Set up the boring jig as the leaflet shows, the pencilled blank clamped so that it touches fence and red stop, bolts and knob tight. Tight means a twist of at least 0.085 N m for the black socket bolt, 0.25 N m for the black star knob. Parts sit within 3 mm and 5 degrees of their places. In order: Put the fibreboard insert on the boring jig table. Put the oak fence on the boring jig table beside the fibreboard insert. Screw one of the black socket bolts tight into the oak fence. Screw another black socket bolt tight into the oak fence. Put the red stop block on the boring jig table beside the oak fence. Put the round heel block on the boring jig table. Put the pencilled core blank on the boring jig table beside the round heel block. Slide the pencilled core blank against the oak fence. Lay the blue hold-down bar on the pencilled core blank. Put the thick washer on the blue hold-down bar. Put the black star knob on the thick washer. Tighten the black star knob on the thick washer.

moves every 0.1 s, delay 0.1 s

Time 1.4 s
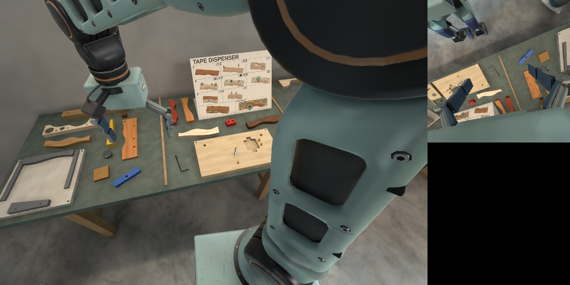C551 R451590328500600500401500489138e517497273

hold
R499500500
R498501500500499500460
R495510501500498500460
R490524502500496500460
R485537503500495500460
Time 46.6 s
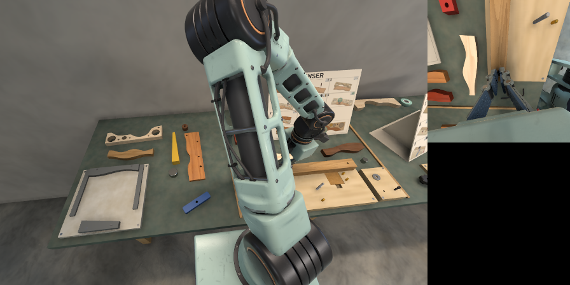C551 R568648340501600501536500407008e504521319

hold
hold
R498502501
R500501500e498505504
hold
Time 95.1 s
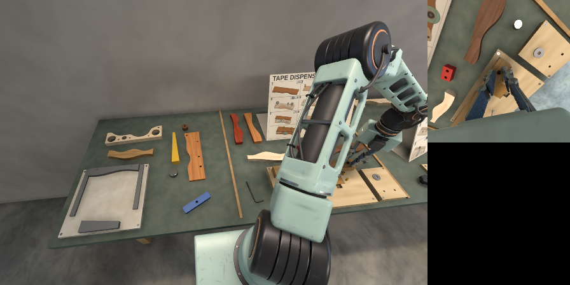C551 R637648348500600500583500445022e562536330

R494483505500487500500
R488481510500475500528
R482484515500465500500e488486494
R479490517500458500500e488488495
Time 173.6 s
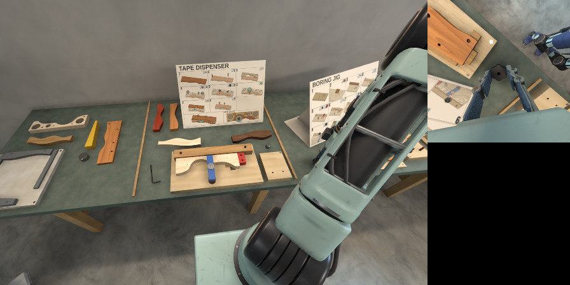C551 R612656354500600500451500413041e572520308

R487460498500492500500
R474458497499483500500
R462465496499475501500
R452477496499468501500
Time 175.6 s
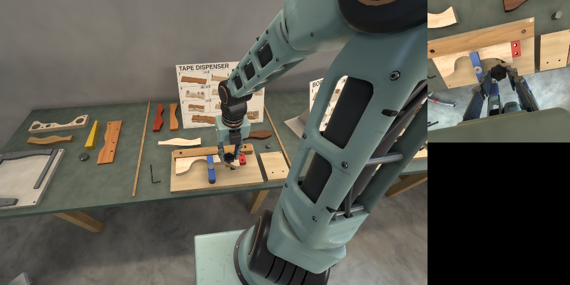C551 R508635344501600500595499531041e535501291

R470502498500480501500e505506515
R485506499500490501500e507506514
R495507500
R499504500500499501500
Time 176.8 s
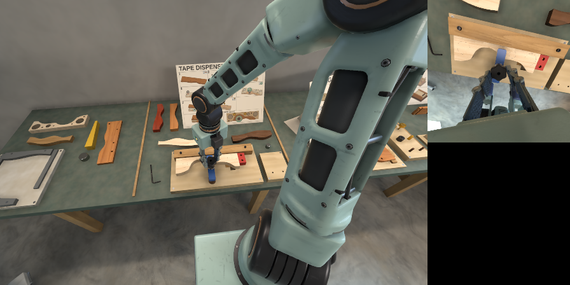C551 R496639342500600500584500554041e540505300

R500505500e504504506
R500504500e504503506
R500503500e503502504
R500502500e501501502
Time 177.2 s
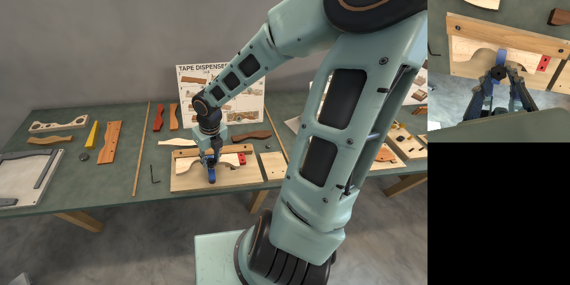C551 R496641342499600500584501554041e541506303

Re499501501
hold
hold
R500502500500524500500
R500502500500547500500
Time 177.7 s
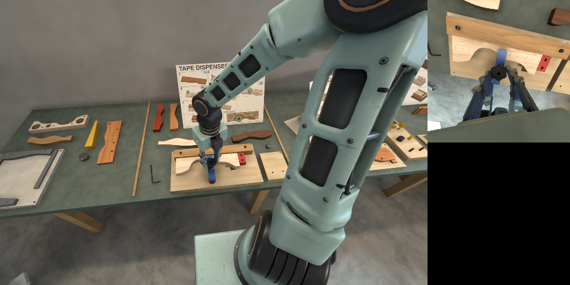C551 R496641342499600500590501543041e540506303

R500502500500556500500
R500502500500558500500
R500502500500558500500
R500501500500558500500
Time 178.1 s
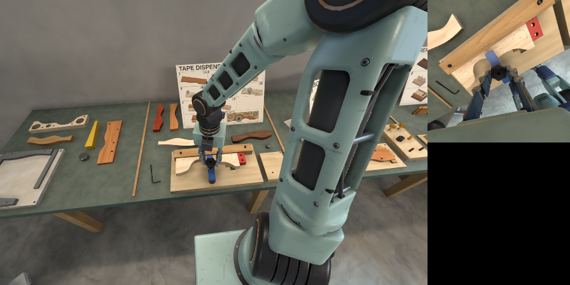C551 R496641343499600500592501461041e533504300

R500501500500558500500
R500501500500558500500
R500501500500558500500
R500501500500557500500
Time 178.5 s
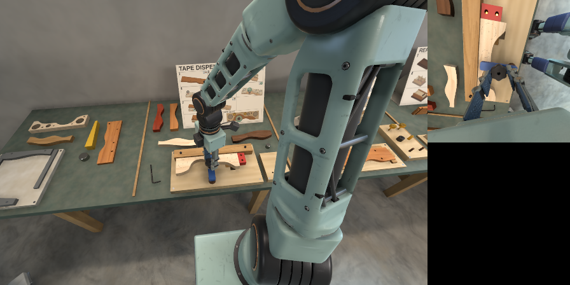C551 R496641343500600500531500405041e528503297

R500501500500557500500
R500501500500557500500
R500501500500557500500
R499501500500558500500
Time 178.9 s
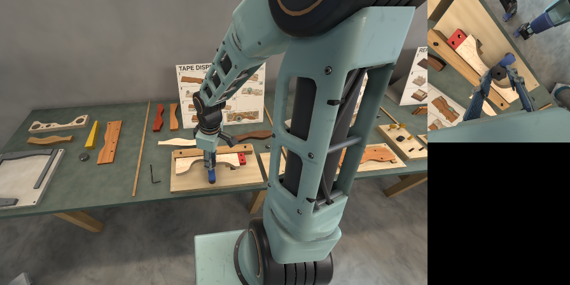C551 R496641343500600500450500414041e524502295

R499501500500558500500
R500501500500557500500
R500501500500556500500
R500501500500557500500
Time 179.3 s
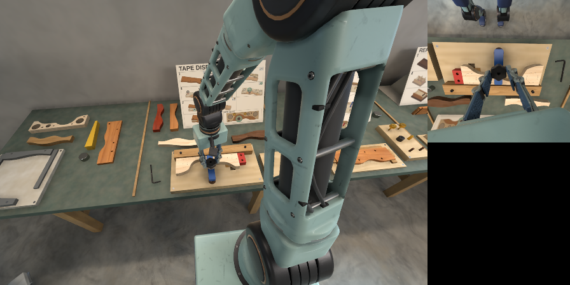C551 R497641343500600500402500482041e520502294

R500501500500557500500
R500501500500558500500
R500501500499557500500
R500501501499557500500
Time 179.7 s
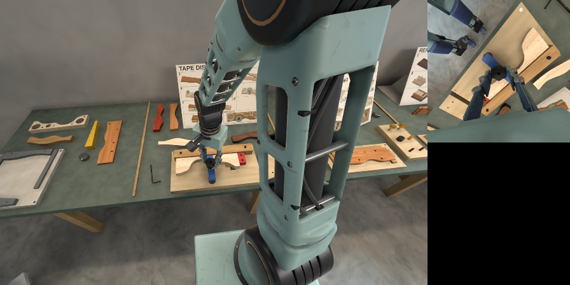C551 R497641343499600500421500562041e517502292

R500501500500558500500
R500501500500557500500
R500501501499557500500
R500501500499556500500
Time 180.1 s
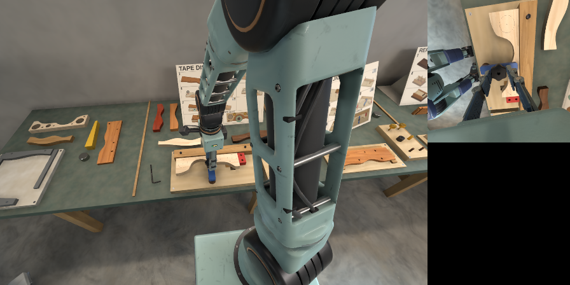C551 R497641343499600500496500600041e513502291

R500501500499556500500
R500501500499558500500
R500501500499557500500
R499501500499555500500
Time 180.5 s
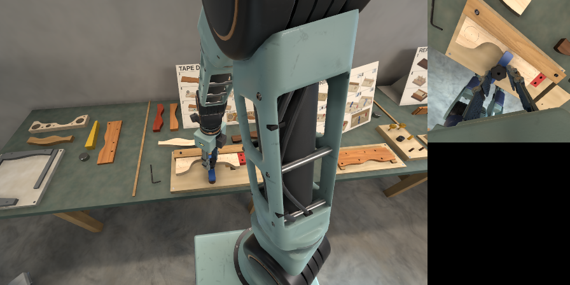C551 R497641343499600501573500569041e509502289

R499501500498545500500
R499501500498534501500e485504497
R499500500499520501500
hold
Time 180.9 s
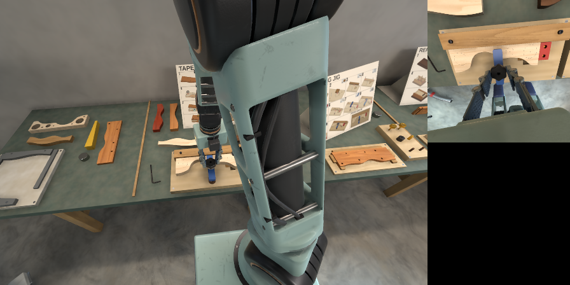C551 R497641343500600500597500524041e504503287

hold
hold
hold
R499500500500500501514
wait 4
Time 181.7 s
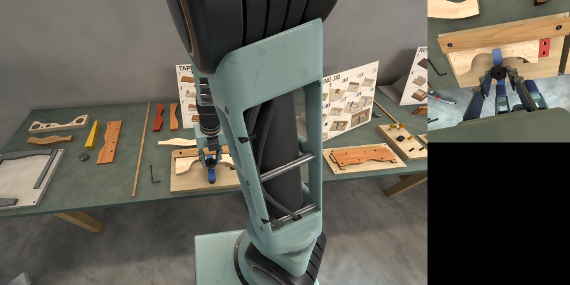C551 R497641343500600500597500523041e504503287

hold
hold
hold
R500501500500496500500
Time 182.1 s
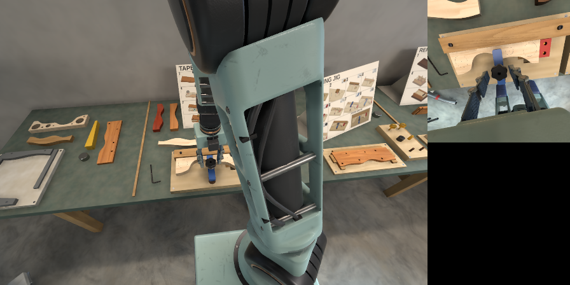C551 R497641343499600500597501523055e504503287

R500501500500477500500e498500500
R501500500500457500500
R500499500501448500500
R500500501501446500500
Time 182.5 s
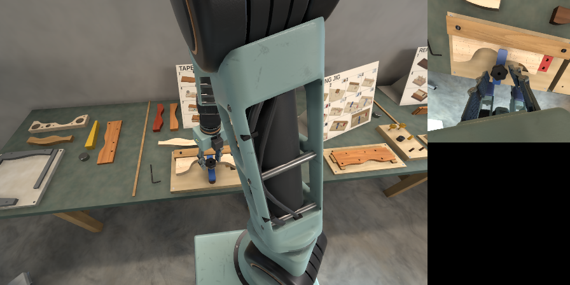C551 R497641343499600500572501570055e506503288

R500500500500445500500
R500500500500445500500
R500500500501445501500
R500500499501445501500
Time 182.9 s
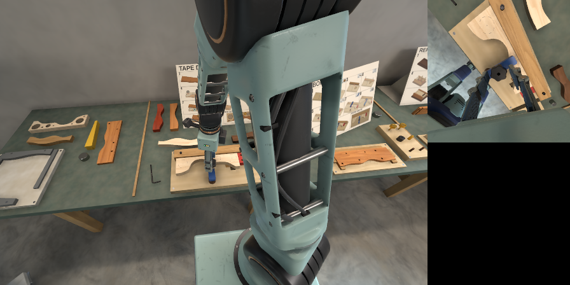C551 R497642343499600500497500600055e510502290

R500500500500446500500
R500500500500446500500
R500500500500446500500
R501500500501445500500
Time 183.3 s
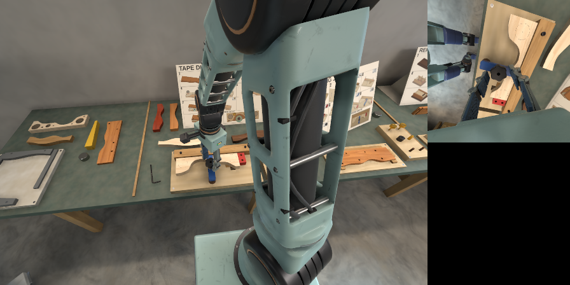C551 R497642343499600500425500566055e514502291

R500500500501446500500
R500500500500446500500
R500500500500445500500
R500500500500445500500
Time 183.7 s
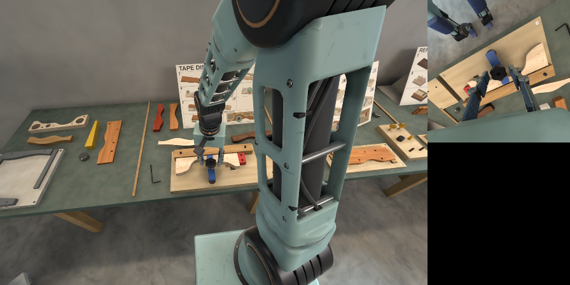C551 R497642343499600500401499490055e517502293

R500500500500446500500
R500500500500446500500
R500500500500446500500
R500500500500445500500
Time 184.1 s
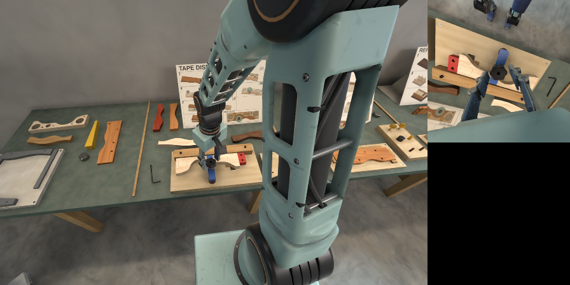C551 R496642343499600500440500420055e521502294

R500500500500446500500
R500500500500446500500
R500500500500445500500
R500500500500445500500
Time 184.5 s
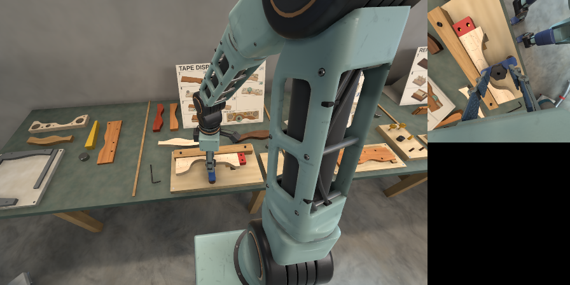C551 R496641342500600500518500402055e524502296

R500500500500446500500
R500500500500446500500
R501500500500446500500
R500500500500445500500
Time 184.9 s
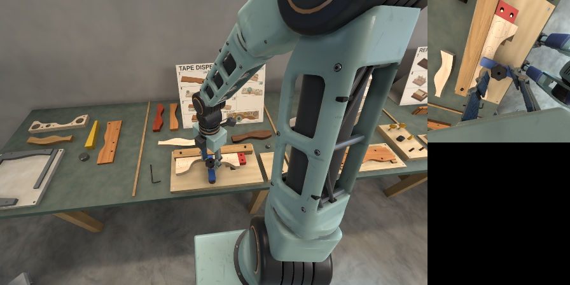C551 R496641342500600500584500446055e529503297

R500500500500446500500
R500500500500446500500e517503508
R501501500500445500500
R501501500500447500500
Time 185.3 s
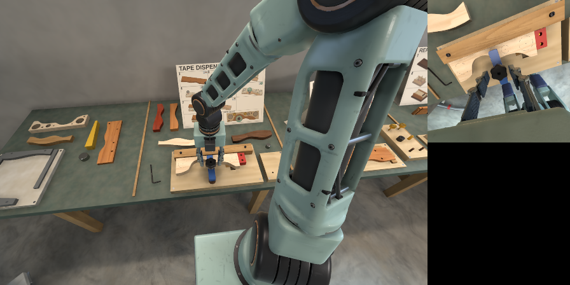C551 R496642342500600500597500525055e535504300

R500500499500456500500e520507509
R500500500500467500500e525509511
R501500501500482501500
hold
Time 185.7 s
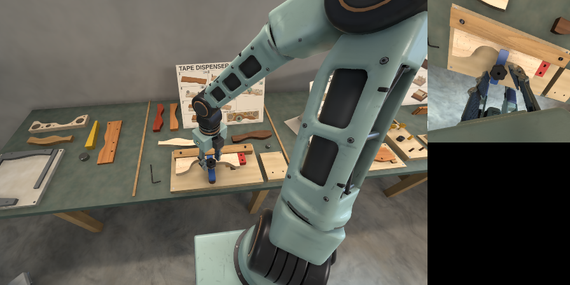C551 R496641342499600500573501568055e543507304

hold
hold
R500500500500500500472
hold
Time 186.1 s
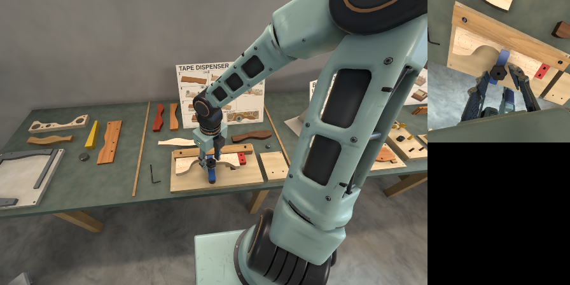C551 R496641342499600500573501569055e543507304

hold
hold
hold
hold
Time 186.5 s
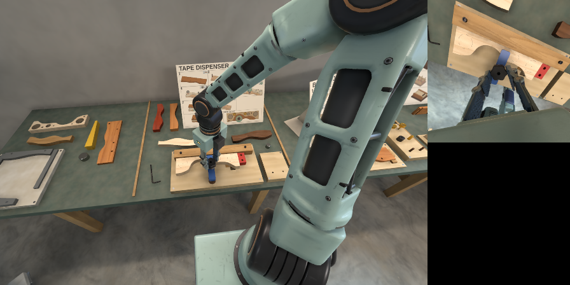C551 R496641342499600500573501569041e543507304

R500500500500504500500e502502503
R500501500500523500500e501501502
R500501500500543500500
R500501500499553500500
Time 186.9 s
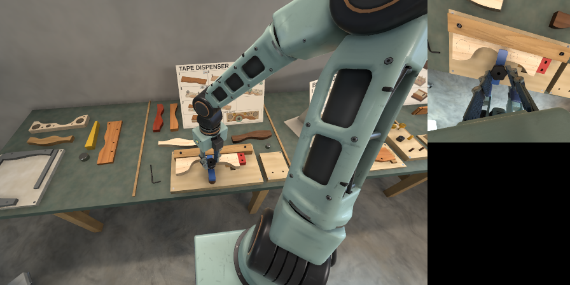C551 R496642342499600500591501541041e542507304

R500501500499554500500
R500501500500555500500
R500500500500555500500
R500500500500555500500
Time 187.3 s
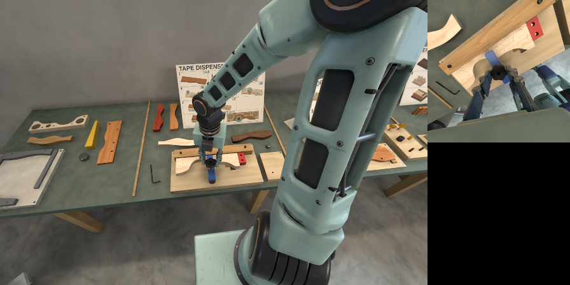C551 R496642342499600500592501461041e535504300

R500500500500554500500
R500500500500554500500
R500500500500555500500
R500500500500555500500
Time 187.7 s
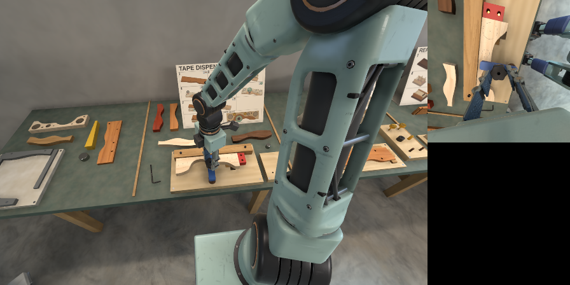C551 R496642342499600500534500406041e530503298

R500500500500554500500
R500500500500554500500
R500500500500555500500
R500500500500556500500
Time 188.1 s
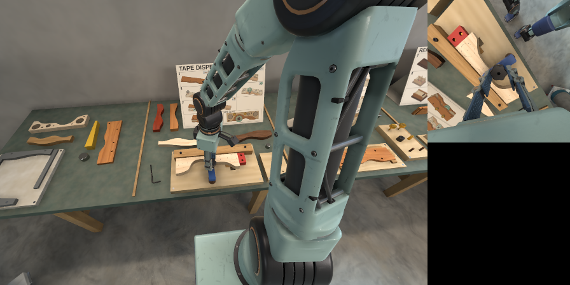C551 R496642342499600500455500411041e525502296

R500500500500555500500
R500500500500555500500
R500500500500554500500
R500500500500555500500
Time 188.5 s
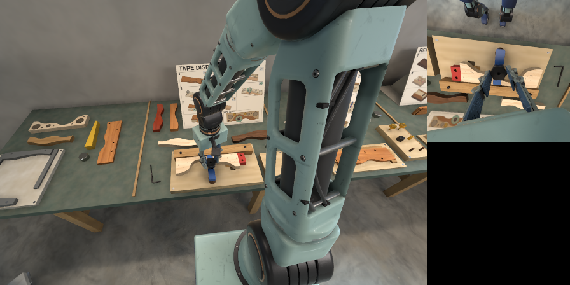C551 R497642343499600500404500472041e521502294

R500500500500555500500
R500500500499554500500
R500500500499554500500
R500500500500554500500
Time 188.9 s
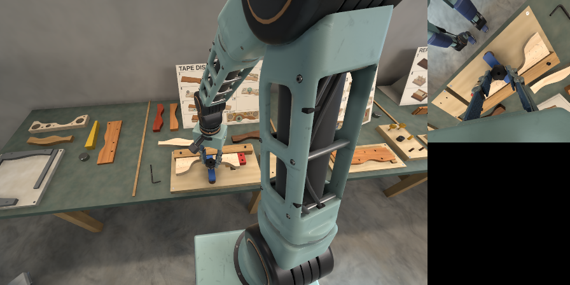C551 R497642343499600500414500551041e518502293

R500500500500555500500
R500500500500555500500
R500500500500555500500
R500500500499555500500
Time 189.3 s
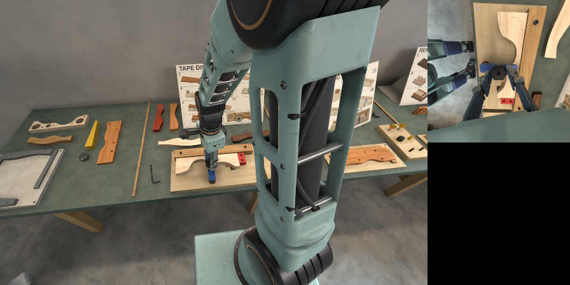C551 R497642343499600500480500598041e514502292

R500500500499554500500
R500500500499554500500
R500500500499554500500
R500500500499555500500
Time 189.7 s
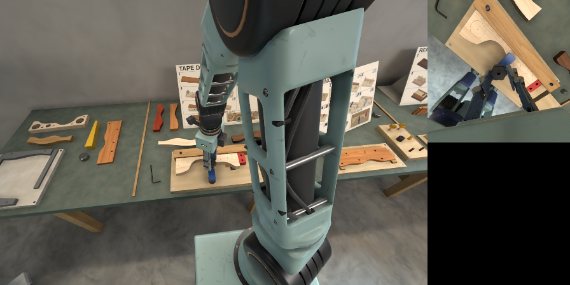C551 R497642343500600501558500582041e511502290

R500501500499553500500
R500501500499545500500e488503498
R500501500499533501500e486503497
R500501500499518501500
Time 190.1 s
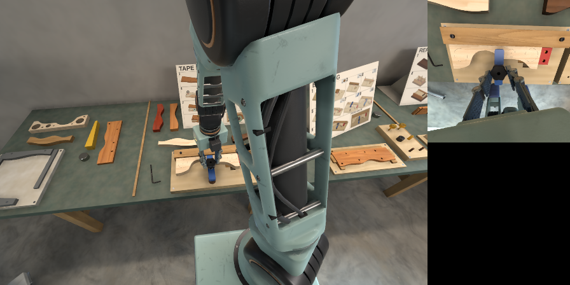C551 R497642343500600501596500529041e505503288

R500501500499506501500
hold
hold
R500500500499500501514
